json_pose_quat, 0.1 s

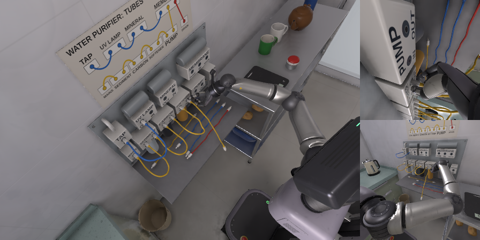R 645 -127 1002, 70 71 1, -7 9 -99, 5, tips 12 27 103, 13 54 105, 5 36 58, -8 34 51. Base. Camera 211 270 1786, 43 -31 -85, -75 -65 -15
{"arm": {"position": [0.645, -0.127, 1.002], "rotation": [0.673, -0.634, 0.303, -0.231], "gripper": 0.005, "thumb": [0.012, 0.027, 0.103], "index": [0.013, 0.054, 0.105], "middle": [0.005, 0.036, 0.058], "ring": [-0.008, 0.034, 0.051]}, "base": [0.000, 0.000, 0.000]}

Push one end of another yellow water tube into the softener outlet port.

{"arm": {"position": [0.622, -0.152, 1.002], "rotation": [0.672, -0.632, 0.307, -0.234], "gripper": 0.018, "thumb": [0.013, 0.018, 0.104], "index": [0.013, 0.060, 0.105], "middle": [0.005, 0.036, 0.060], "ring": [-0.008, 0.033, 0.056]}}
